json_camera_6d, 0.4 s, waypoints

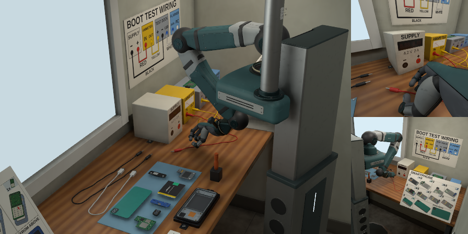R 61 107 1793, -65 74 18, -25 -44 86, 11, tips 17 28 106, 17 66 108, 6 43 74. Base. Camera 1755, -4 -89 -45
{"arm": {"position": [0.061, 0.107, 1.793], "rotation": [-0.718, -0.513, -0.470, -0.253, -0.437, 0.863], "gripper": 0.011, "thumb": [0.017, 0.028, 0.106], "index": [0.017, 0.066, 0.108], "middle": [0.006, 0.043, 0.074]}, "base": [0.000, 0.000, 0.000]}

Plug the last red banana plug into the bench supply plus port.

{"arm": {"position": [0.011, 0.128, 1.808], "rotation": [-0.703, -0.494, -0.512, -0.316, -0.427, 0.847], "gripper": 0.012, "thumb": [0.017, 0.028, 0.106], "index": [0.017, 0.066, 0.107], "middle": [0.006, 0.043, 0.074]}, "base": [0.000, 0.000, 0.000]}
